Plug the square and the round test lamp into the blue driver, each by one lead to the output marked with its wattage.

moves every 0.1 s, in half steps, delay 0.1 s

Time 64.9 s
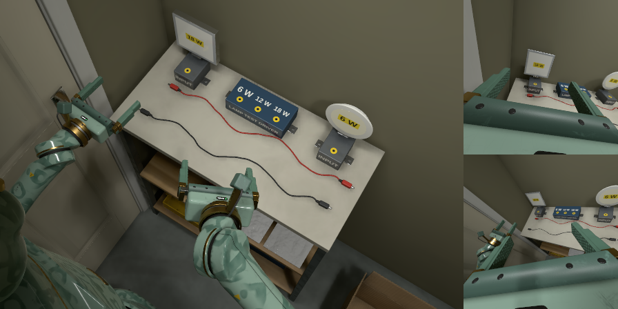C564 R487719353495550587598520494110e528724254 L426765425559506580580499441110e345786332

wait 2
R500502500e498496494 L500502500e499488496
Re494490489 Le498478491
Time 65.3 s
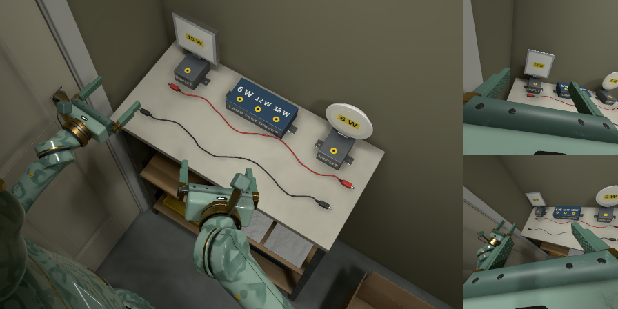C564 R487719353495550587598520494110e528724254 L426765425559506580580499441110e345786332

Re492486486 L499500498e498470487
R499500498e492484486 Le499468486
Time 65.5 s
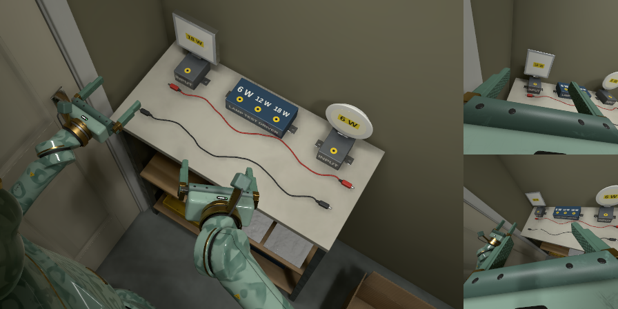C564 R487719353495550586598520494110e528723253 L426765425559506580580499441110e345783331

Re492484486 Le500468487
R500500500e493486488 L500500500e500474490
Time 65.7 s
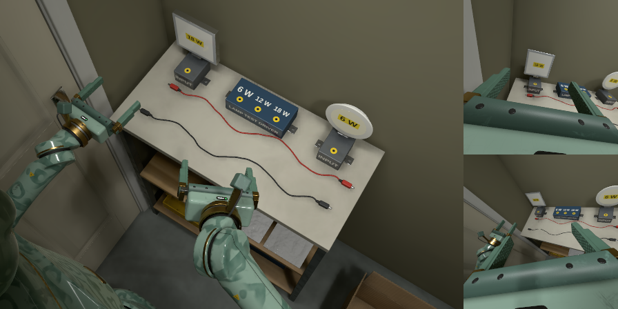C564 R487719353495550587598520494110e527721251 L426765425559506580580499441110e345780330

R500498500e496490491 L500498500e501482494
hold
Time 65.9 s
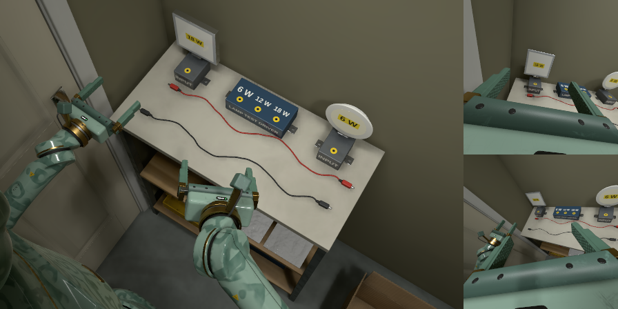C564 R487719353495550586598520494110e526720250 L426765425559506580580499441110e345777328

hold
L499500498
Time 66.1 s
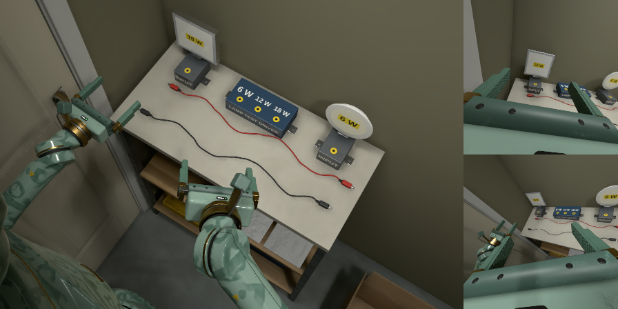C564 R487719353495550587598520494110e526719249 L426765425559506580580499441110e345776328

hold
R499498498
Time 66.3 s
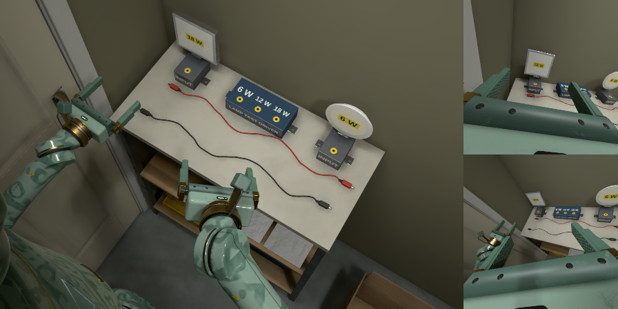C564 R487719353495550586598520494110e526719249 L426765425559506580580499441110e345776328

L500498500
R496500501500498500500
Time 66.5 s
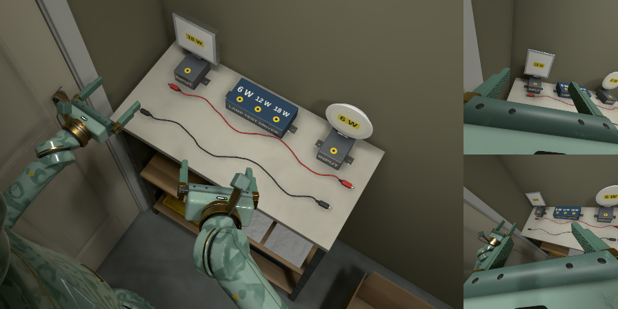C564 R487719353495550586598520494110e526719249 L426765425559506580580499441110e345776328

R485500504503492500500
R472500506506484501500
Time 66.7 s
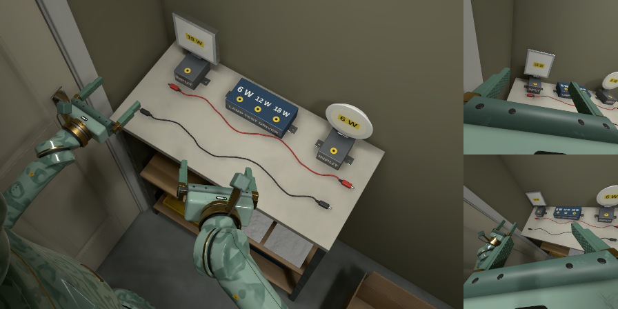C564 R486719353494550587598520495110e526719250 L426765425559506580580499441110e345776328

R457498509507476500500
R442496513511468502500
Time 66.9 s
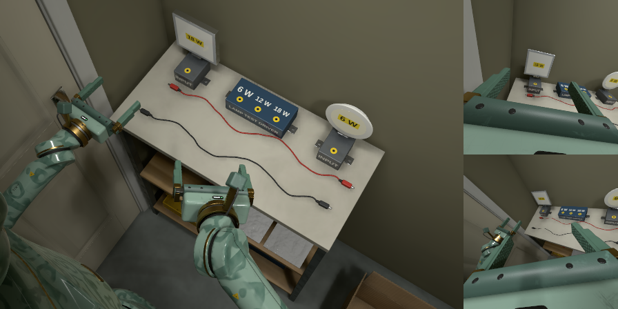C564 R482719354488548587598520503110e526720250 L426765425559506580580499441110e345776328

R430490512516460505500e489534516
R423480510525456507500e485542516
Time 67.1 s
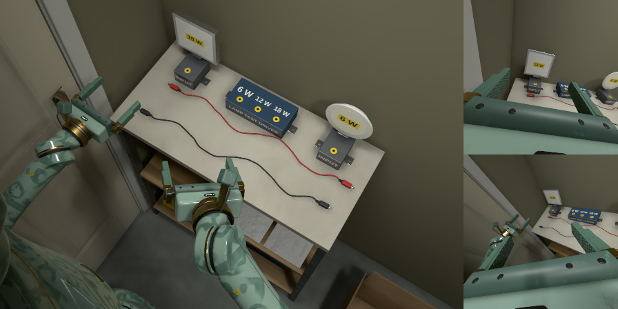C564 R475719355476544587596520517110e525723252 L426765425559506580580499441110e345776328

R419468508533456511500e480546517
R422454506542460516500e476552515
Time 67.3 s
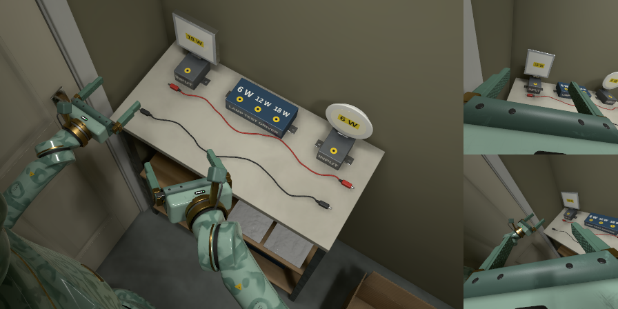C564 R467716357460534585591520535110e523727254 L426765425559506580580499441110e345776328

R434438504551466522500e471558514
R454424505557476527500
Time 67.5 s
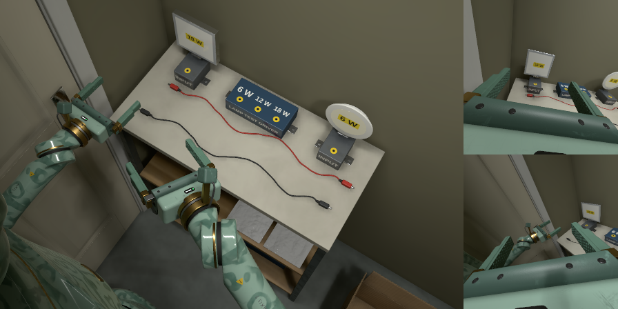C564 R458711357446517582584519551110e521732256 L426765425559506580580499441110e345776328

R482416506562490534500
R516416508564508540500e452568509
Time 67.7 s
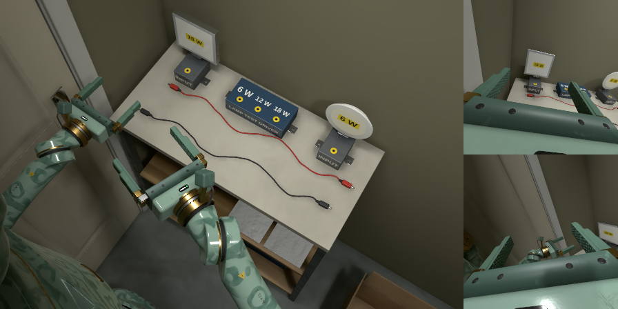C564 R454702358439492579578515561110e517739257 L426765425559506580580499441110e345776328

R553426511559526543500e446568505
R591448515549546546500e440572503
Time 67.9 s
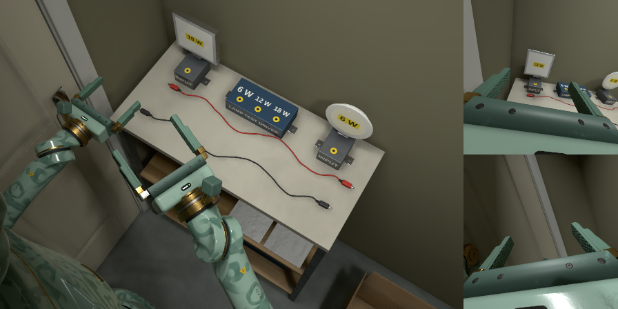C564 R457693359446465577579512561110e512746259 L426765425559506580580499441110e345776328

R624480520536562548500e430568500
R643520518519574548500e425564496
